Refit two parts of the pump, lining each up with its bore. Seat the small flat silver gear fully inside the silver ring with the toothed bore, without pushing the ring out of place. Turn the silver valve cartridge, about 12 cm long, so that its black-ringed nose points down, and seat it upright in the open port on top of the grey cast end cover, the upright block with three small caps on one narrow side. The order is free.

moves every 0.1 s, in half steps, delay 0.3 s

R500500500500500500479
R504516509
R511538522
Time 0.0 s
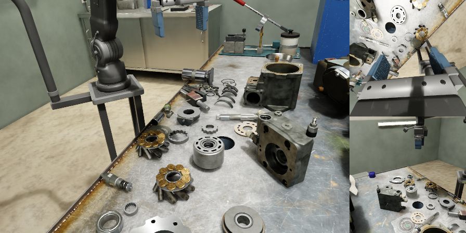C530 R500533403500600500407500463094

R520562534
R527580543
R528592549
R529594553
R531594552
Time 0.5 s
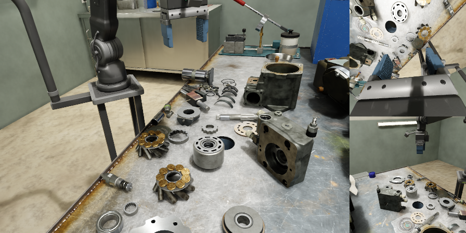C530 R503543408500600500407500463074

R531596552
R531596552
R529596553
R529596553
R531596552
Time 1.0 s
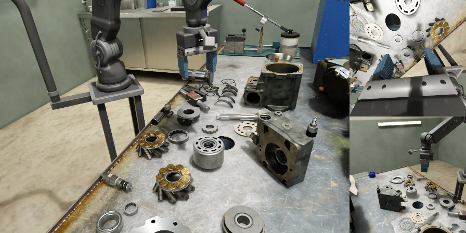C530 R511568422500600500407500463073

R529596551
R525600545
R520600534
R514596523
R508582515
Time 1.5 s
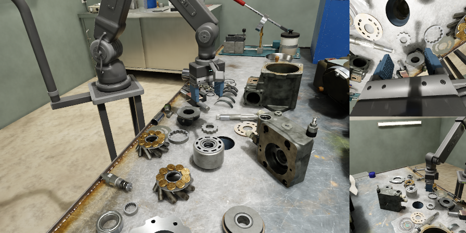C530 R519593435500600500407500463073

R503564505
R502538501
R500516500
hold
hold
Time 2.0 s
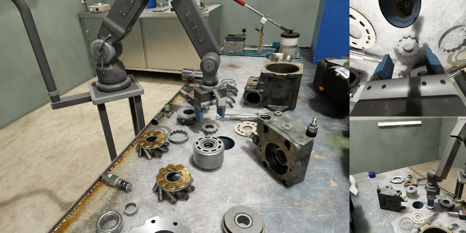C530 R521615440500600500407500463073

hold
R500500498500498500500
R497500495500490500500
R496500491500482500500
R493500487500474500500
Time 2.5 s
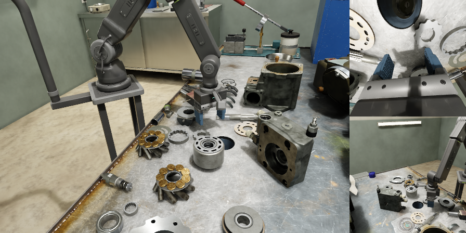C530 R521616440500600500407500463073

R492500485500468500500
R490500484500464500500
R490500484500464500500
R490500484500464500500
R490500484500462500500
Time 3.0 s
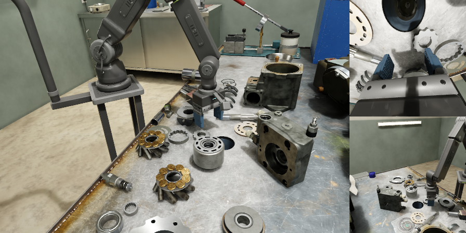C530 R520616437500600500417500444073

R490500482500462500500
R490500482500464500500
R492500483500466500500
R492500485498470500500
R492500485498478500500
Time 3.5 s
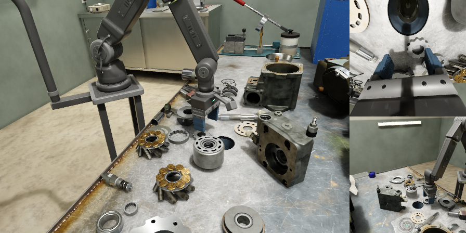C530 R517616432500600500441500420073

R490500486500486500500
R494498491500492500500
hold
R500500500
hold
